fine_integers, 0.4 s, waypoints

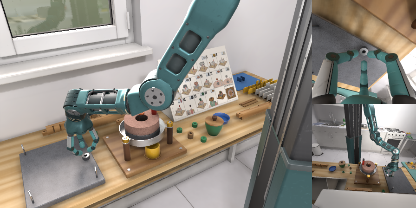R 534 -88 48, -1 0 -100, -63 78 0, 25, tips 0 -25 151, 16 9 150, -17 10 150. Base. Camera 140 552 633, 16 -85 -50, -98 -18 -2
53447,-8806,4774,10414,-29580,-20,2546,0,-2486,15103,1639,946,15002,-1673,966,15005,0,0,0

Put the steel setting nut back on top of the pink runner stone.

53383,-8846,4557,10479,-29647,35,3710,0,-2702,15270,2319,1377,15219,-2343,1391,15229,35,4,3
